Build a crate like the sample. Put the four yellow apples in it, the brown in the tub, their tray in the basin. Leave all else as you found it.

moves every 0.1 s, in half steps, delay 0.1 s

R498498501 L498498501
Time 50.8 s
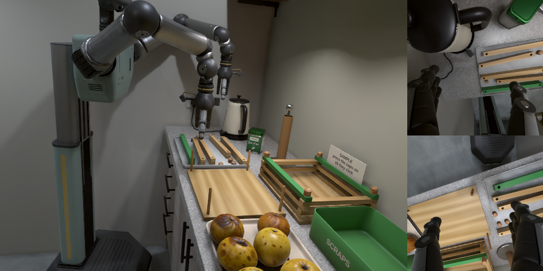C518 R505583524501600500504500600126t500425645i523574647m500574647r477574647e452491476 L533567640501600500496500400126t500576645i523426647m500426647r477426647e469482679

R498494501 L498494501
R496482500e504486503 L496484500e504486495
R496468500e504468503 L496468500e504470495
R497456502e505458504 L496454500e504460495
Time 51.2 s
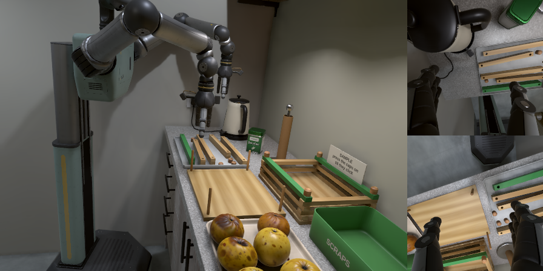C518 R506580524501600500504500600126t500425645i523574647m500574647r477574647e452489476 L533564640500600500496500400126t500576645i523426647m500426647r477426647e469480679

R497446502e503454505 L497446502e502456492
R498446501e503456505 L498448501e502458492
R498454501e505458504 L498456501e503462494
R498458501e505458504 L497458499e504462495
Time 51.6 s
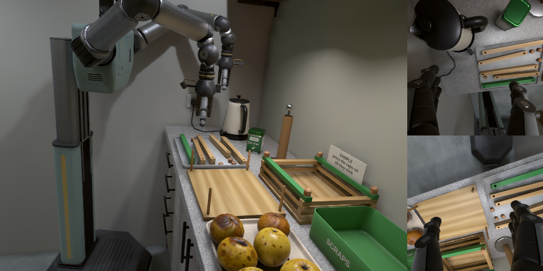C518 R505570524501600500504500600126t500425645i523574647m500574647r477574647e451480476 L533554640501600500496500400126t500576645i523426647m500426647r477426647e468470679

R498458501e505460504 L497458502e504460495
R497458499e504460503 L497458502e504460495
R497456499e504460503 L497456502e504460495
R497462502e506462503 L496462500e506464494
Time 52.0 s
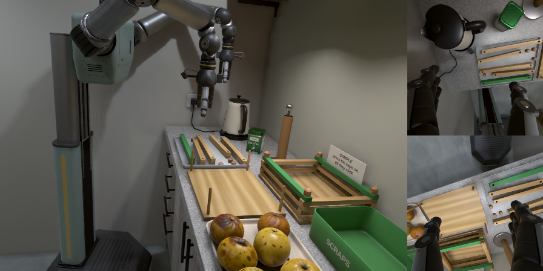C518 R505561524501600500504500600126t500425645i523574647m500574647r477574647e451470476 L533544641501600500496500400126t500576645i523426647m500426647r477426647e468461679

R497474502e509468504 L497472499e507470496
R498488501
L498498501
hold
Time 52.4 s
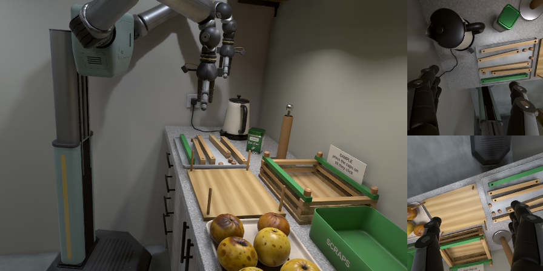C518 R505556524501600500504500600126t500425645i523574647m500574647r477574647e452464476 L533540640501600500496500400126t500576645i523426647m500426647r477426647e469454679

hold
hold
hold
B501496501
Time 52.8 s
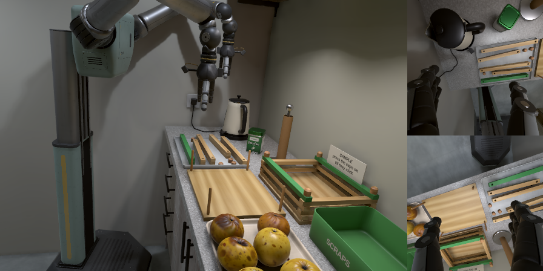C518 R506556524501600500504500600126t500425645i523574647m500574647r477574647e452464476 L533540640501600500496500400126t500576645i523426647m500426647r477426647e469455679

B502489503
B503481505
B503473507
B505466508
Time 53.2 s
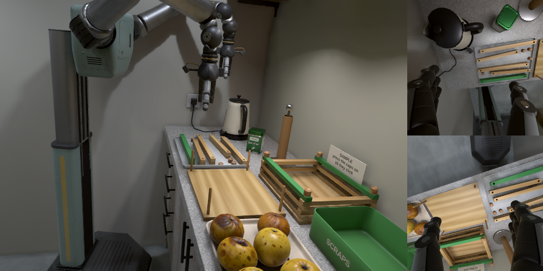C518 R507556521501600500503500600126t500425645i523574647m500574647r477574647e453464472 L533540638501600499498499400126t500576645i523426647m500426647r477426647e469455675

B506459510
B507453512
B507448514
B508444514
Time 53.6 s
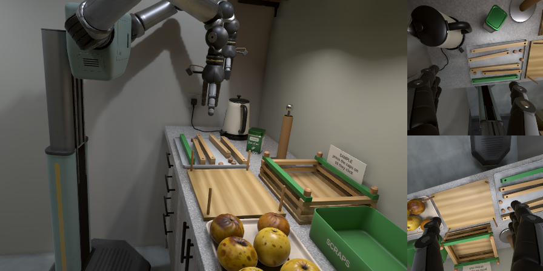C518 R511556505501600500500500600126t500425645i523574647m500574647r477574647e459464457 L534540623501600500501500400126t500576645i523426647m500426647r477426647e468455660

B509440515
B510437516
B510435517
B510434517
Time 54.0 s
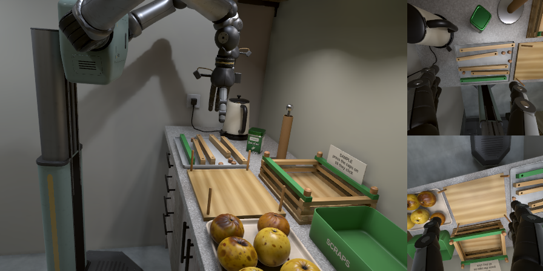C518 R518556485501600500495500600126t500425645i523574647m500574647r477574647e468464435 L535540603501600500506500400126t500576645i523426647m500426647r477426647e468455638

B510433517
B510435516
B510437516
B509439516
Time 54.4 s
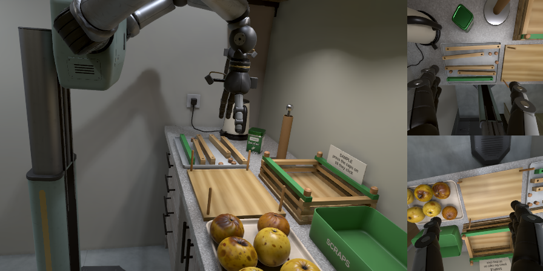C518 R527556462501600500490500600126t500425645i523574647m500574647r477574647e479464411 L538540581501600500511500401126t500576645i523426647m500426647r477426647e469455614

B509442515
B508447514
B507453512
B506457511
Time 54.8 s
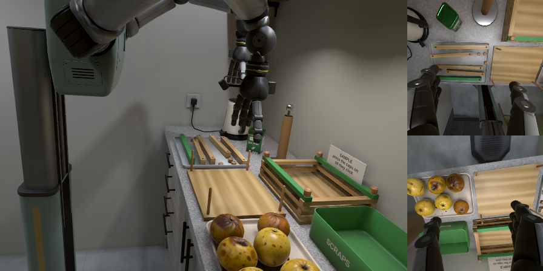C518 R536556444501600501486499599126t500425645i523574647m500574647r477574647e490464390 L541540563500600500515500401126t500576645i523426647m500426647r477426647e470455592

B505464509
B504471507
B503479505
B502486504
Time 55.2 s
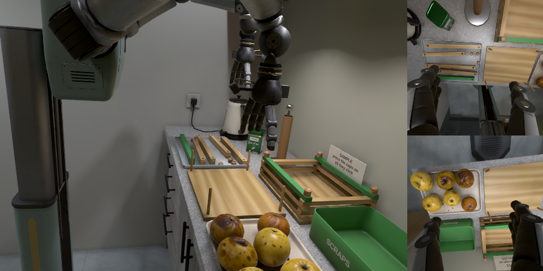C518 R541556433501600501483499599126t500425645i523574647m500574647r477574647e498464377 L543540553501600500517500402126t500576645i523426647m500426647r477426647e472455579

hold
hold
hold
hold
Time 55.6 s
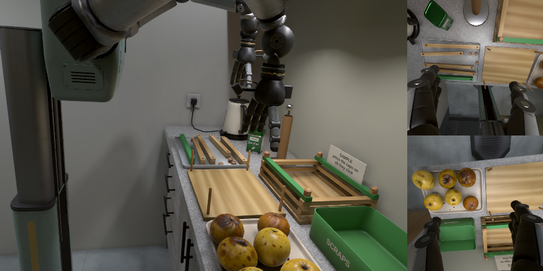C518 R542556432501600500483500599126t500425645i523574647m500574647r477574647e500464374 L544540552501600500518500402126t500576645i523426647m500426647r477426647e472455576

hold
hold
hold
hold
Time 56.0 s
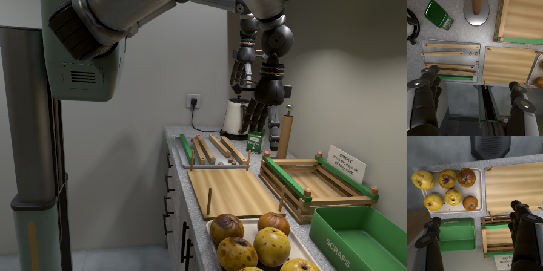C518 R542556432501600500483500599126t500425645i523574647m500574647r477574647e500464374 L544540552501600500518500402126t500576645i523426647m500426647r477426647e472455576

hold
hold
R501498477e491488496 L493506508500494500500t500497500i500503500m500503500r500503500
R506498449e480486481 L487516514500488500500t500493500i500507500m500507500r500507500
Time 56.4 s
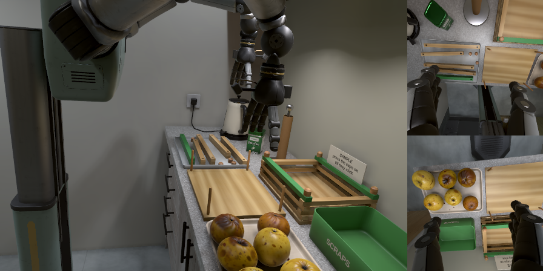C518 R542556432501600500483500599126t500425645i523574647m500574647r477574647e500464374 L544540552501600500518500402126t500576645i523426647m500426647r477426647e472455576

R510498428e473488472 L482528521500482500500t500490500i500510500m500510500r500510500
R511498418e470490471 L481534527500478500500t500489500i500511500m500511500r500511500
R514498414 L479540532501474502500t500490500i500511500m500511500r500511500
R514498414 L477540533501472502500t500492500i500511500m500511500r500511500
